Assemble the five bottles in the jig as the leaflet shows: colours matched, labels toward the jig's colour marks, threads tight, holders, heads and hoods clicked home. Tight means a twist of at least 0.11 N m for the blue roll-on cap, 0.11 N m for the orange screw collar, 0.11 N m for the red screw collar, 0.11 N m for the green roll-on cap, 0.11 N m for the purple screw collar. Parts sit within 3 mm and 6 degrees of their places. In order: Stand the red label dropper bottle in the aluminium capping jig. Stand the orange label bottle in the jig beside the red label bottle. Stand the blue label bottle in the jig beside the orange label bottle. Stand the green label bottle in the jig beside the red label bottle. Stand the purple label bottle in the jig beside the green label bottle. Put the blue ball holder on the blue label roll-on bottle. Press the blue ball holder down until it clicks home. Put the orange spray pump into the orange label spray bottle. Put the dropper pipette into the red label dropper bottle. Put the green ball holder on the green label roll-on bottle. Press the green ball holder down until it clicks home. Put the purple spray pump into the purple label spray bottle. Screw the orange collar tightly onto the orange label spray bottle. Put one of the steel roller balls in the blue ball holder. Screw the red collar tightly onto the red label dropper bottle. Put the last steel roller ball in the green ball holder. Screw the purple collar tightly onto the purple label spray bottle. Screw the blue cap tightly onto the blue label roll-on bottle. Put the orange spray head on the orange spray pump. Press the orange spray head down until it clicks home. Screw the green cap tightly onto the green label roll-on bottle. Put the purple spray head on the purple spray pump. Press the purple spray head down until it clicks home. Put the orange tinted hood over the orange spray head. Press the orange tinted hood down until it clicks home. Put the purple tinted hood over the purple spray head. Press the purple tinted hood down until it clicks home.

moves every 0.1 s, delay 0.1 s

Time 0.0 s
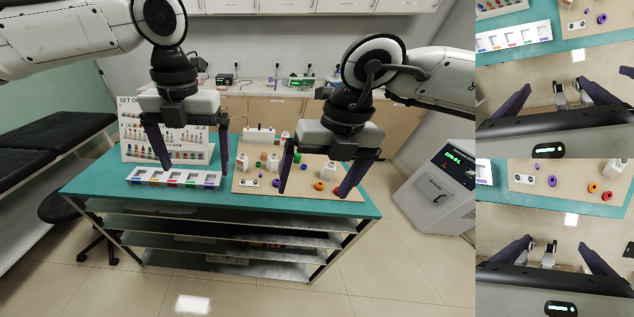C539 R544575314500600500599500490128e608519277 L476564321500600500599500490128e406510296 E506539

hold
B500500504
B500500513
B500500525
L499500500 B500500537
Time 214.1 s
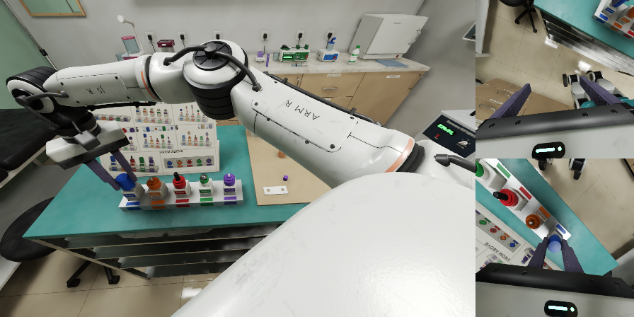C546 R419596319500600499409500459035e494523313 L400561239500600500581500559128e382520171 E464546

R500501501501550500500
R500501501501550500500
R500501501500550500500
R500500501501550500500
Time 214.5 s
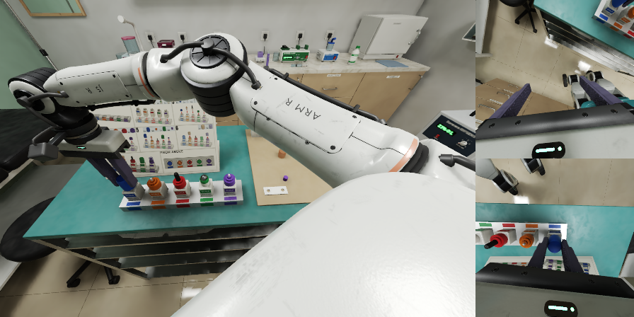C546 R419596319500600499406500534035e493521312 L400561239500600500581500559128e382520171 E464546

R500500501501550500500
R500500501500550500500
R500500501500548500500
R500500500501542500500
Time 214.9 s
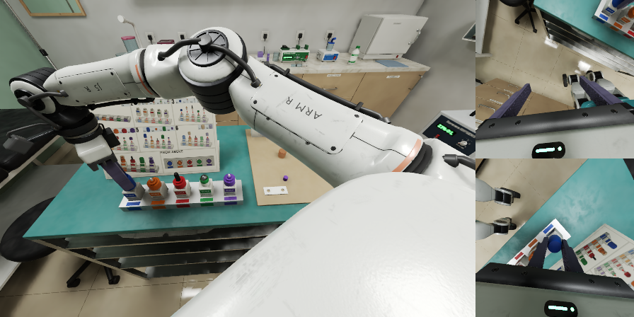C546 R419596320499600499446500584035e493519311 L400561239500600500581500559128e382520171 E464546

R500500500501534500500
R500500501500520500500
hold
hold
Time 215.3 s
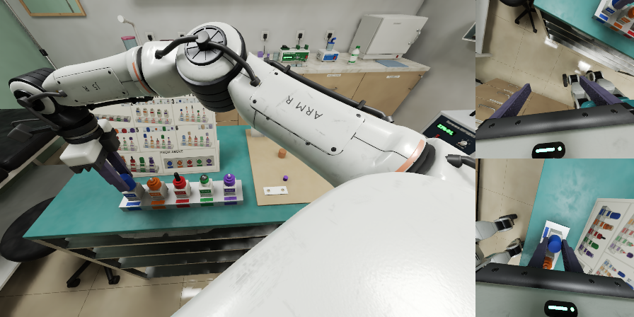C546 R419596320499600500476500597035e493519311 L400561239500600500581500559128e382520171 E464546

R500500500
R500500500501500500512
hold
hold
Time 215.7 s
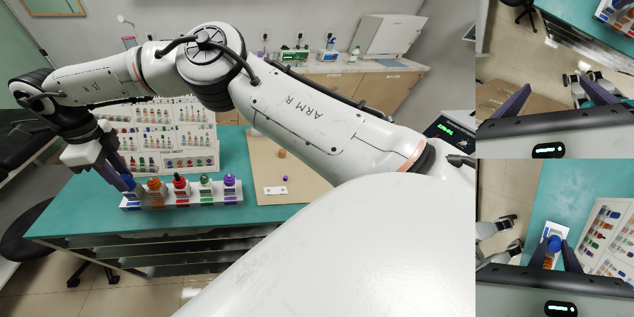C546 R419596319499600500476500597035e493518311 L400561239500600500581500559128e382520171 E464546

hold
hold
hold
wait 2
R500500500500497500500
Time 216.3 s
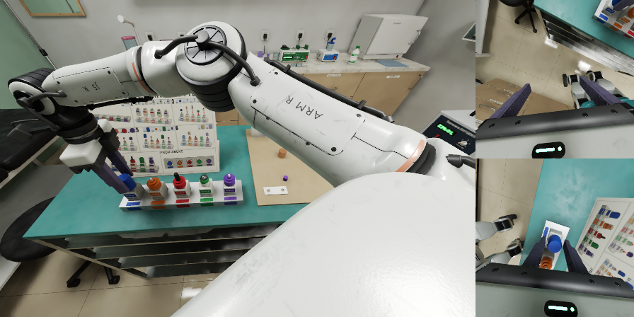C546 R419596320499600501475499597047e493518311 L400561239500600500581500559128e382520171 E464546

R500500500500485499500
R500500500500472499500
R500500499500460500500
R501500500500452500500
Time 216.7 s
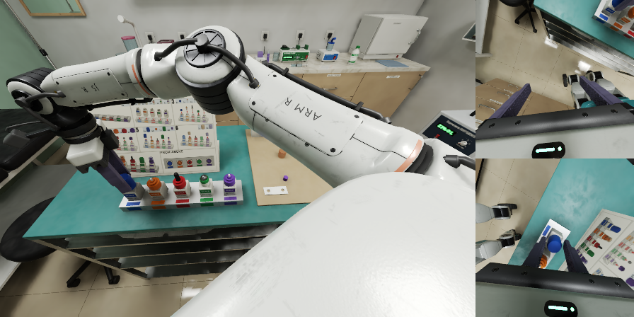C546 R419596320500600501440499580047e493519311 L400561239500600500581500559128e382520171 E464546

R500500500500449500500
R500501500500449500500
R500500500500449500500e500501501
R500500500500449500500
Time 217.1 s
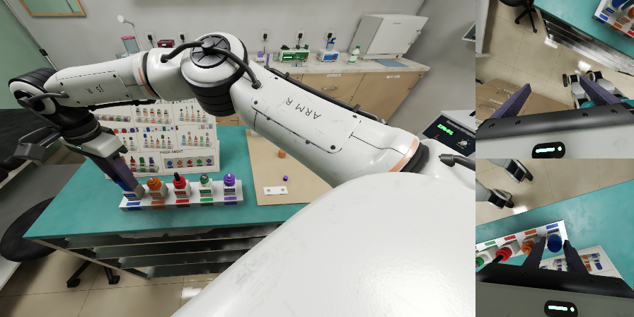C546 R419596320500600500401500515047e494521312 L400561239500600500581500559128e382520171 E464546

R499500500500449500500
R500500500500448500500
R500500500501448500500
R500500499500449500500
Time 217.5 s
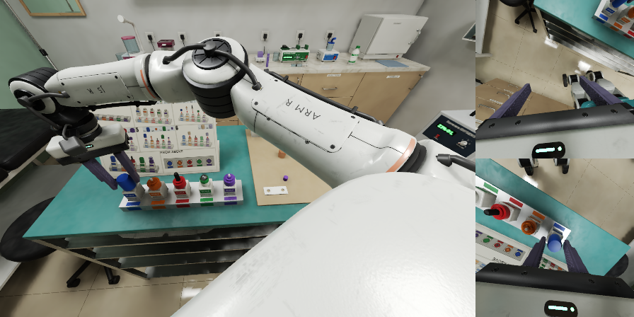C546 R419596319500600500426500433047e494522313 L400561239500600500581500559128e382520171 E464546

R500500500500449499500
R500500501500449500500
R500500500500449500500
R500500500500449500500
